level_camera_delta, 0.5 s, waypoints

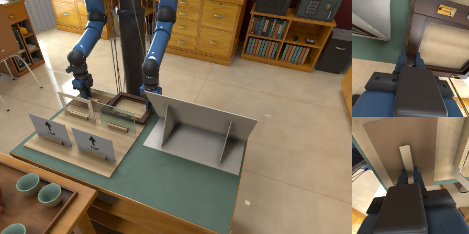R -428 743 969, 0 100 0, -35 0 -94, 19. L -88 737 897, -1 100 1, -94 -1 35, 24. Base. Camera 772, 3 66 75, 100 -5 0

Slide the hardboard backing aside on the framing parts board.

R500504500500500500515 L500504500500500500516 B500500500
